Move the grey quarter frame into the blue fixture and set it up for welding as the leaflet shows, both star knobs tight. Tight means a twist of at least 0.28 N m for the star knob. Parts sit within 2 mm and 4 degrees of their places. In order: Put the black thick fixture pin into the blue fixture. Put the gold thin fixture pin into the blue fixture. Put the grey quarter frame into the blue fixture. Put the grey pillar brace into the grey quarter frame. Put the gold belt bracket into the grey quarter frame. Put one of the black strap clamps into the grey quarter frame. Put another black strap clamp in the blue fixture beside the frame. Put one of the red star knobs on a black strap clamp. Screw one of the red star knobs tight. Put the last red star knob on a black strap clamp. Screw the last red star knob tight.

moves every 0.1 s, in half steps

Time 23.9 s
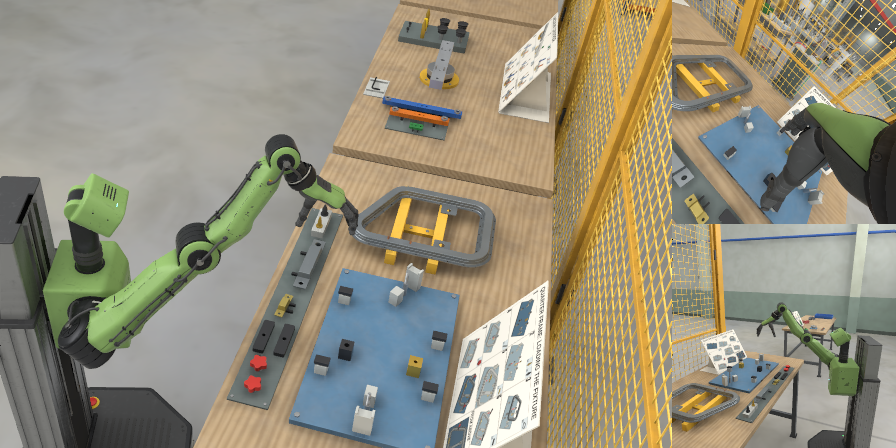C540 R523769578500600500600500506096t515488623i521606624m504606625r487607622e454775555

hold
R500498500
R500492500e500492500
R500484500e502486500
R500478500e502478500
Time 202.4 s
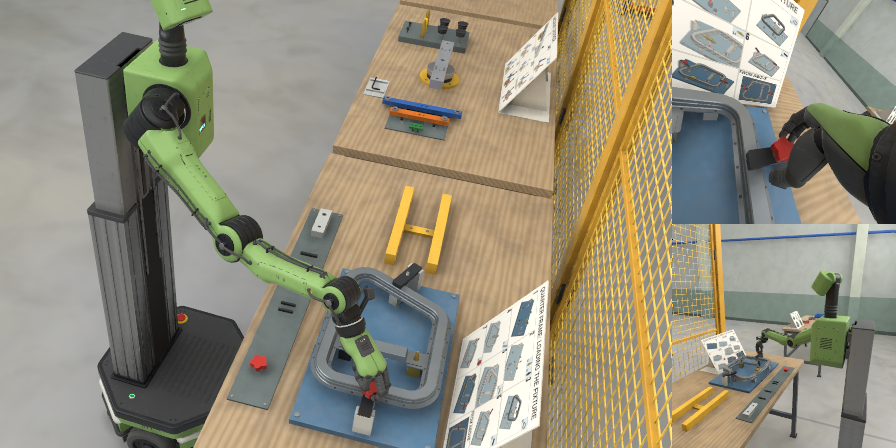C540 R550826509501600500559499419052t515516624i525584625m506580626r490540566e473779570

R459502492501514501500m498494500
R464502509501510501500i498492500
R473500512500508500500i498492501m501500500
R489500488i498489500m501502500
R508500459500498500500i499489500
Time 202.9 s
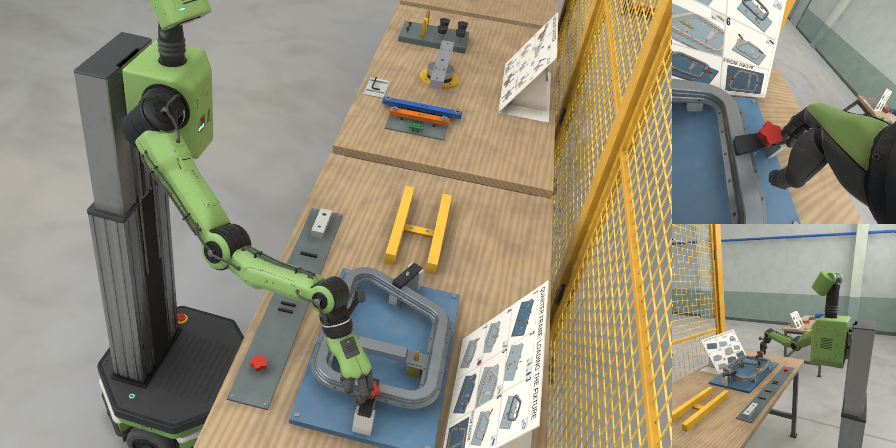C540 R543827508500600500552500415047t515515624i523579626m506577625r490540566e467784569

R527500458499492499500i500495500
R538502476496486496500i501502500
R540500490493484493500i501504500
R537496498493484493500i501504500
R529496511497486497500
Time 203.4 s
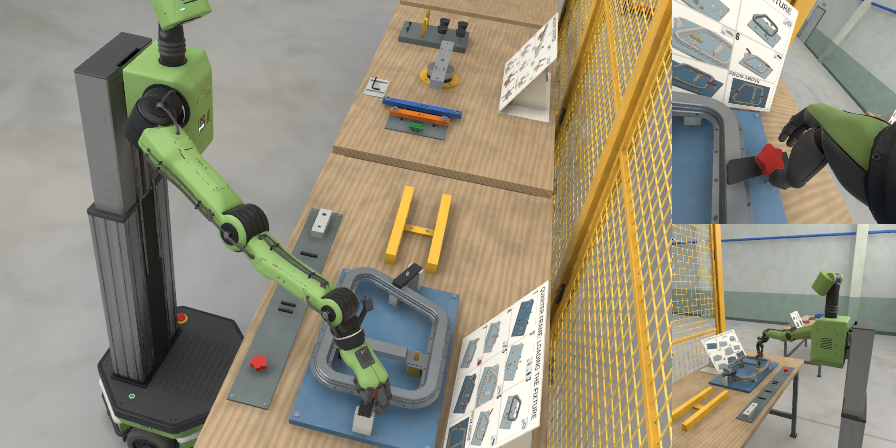C540 R553827503504600497562495422049t513514624i524578626m506578626r490540566e477768567

R522498521500490500500
R526498522497492497500
R529500519495494494500t506503500
R522500512495496494500t507506500
R511500503t507508500
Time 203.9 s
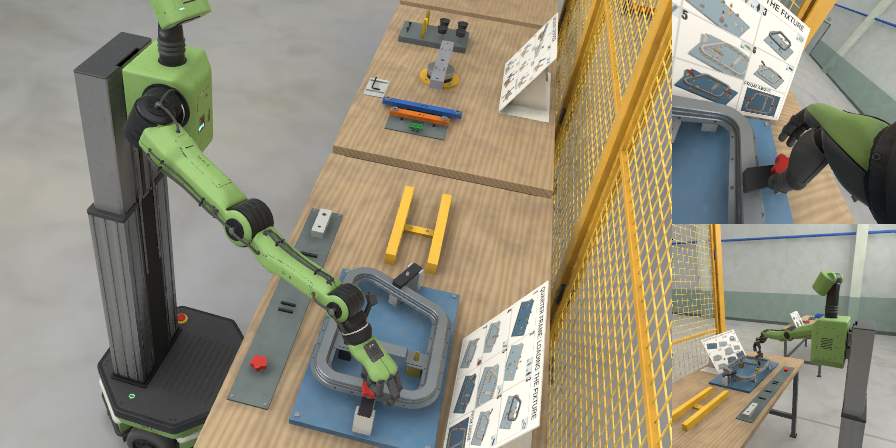C540 R558827507507600494567491426053t514510624i524578626m506578626r490540566e480766569

Rt505509500
Rt504509500
Rt502509500
R509498497496500496500t501509500
R519500494491496487500t499508500
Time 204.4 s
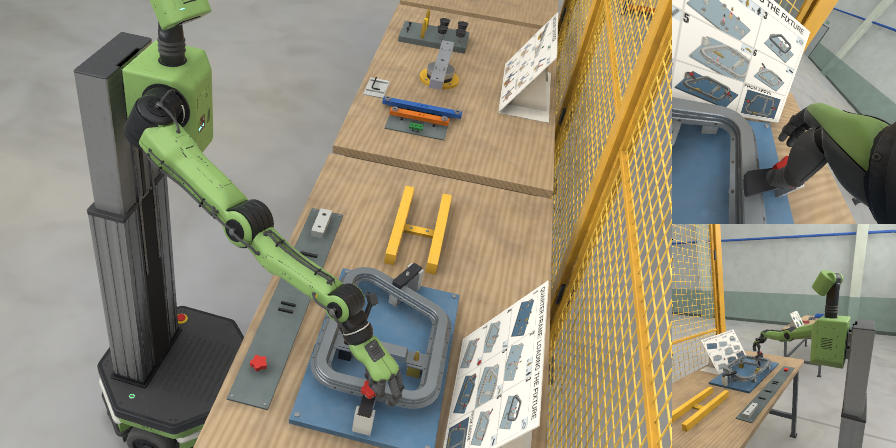C540 R559827507509599492567488427049t519514625i524578626m506578626r490540566e480767570

R517500506496496496500t499508499
R503502530509496513500t498507499
R492500538515500519500t497504499
R482500528511506512500t498496500
R474502516505510506500t498494501
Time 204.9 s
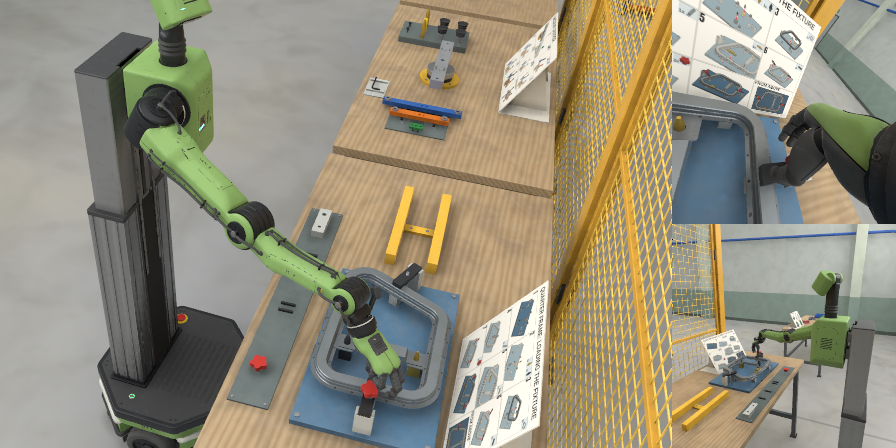C540 R558827513502600499567498426044t516519624i524578626m506578626r490540566e480770571

R470500515504510504500
R473498506503508503500
R480500491501508501500t500499500
R480500478501508501500
R468500472501512501500m499497499
